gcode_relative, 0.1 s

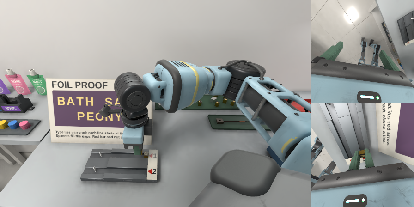R 443 -188 864, 0 1 -100, 75 -66 -1, 16. L 380 209 1106, -1 0 -100, 0 -100 0, 110. Base. Head -40 38. Camera 203 -56 1248, 60 -51 -61, -64 -76 0

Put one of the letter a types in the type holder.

T1 G91 G1 X-0.5 Y-0.6 Z-4.4 A0.0 B0.0 C0.0 S0.0
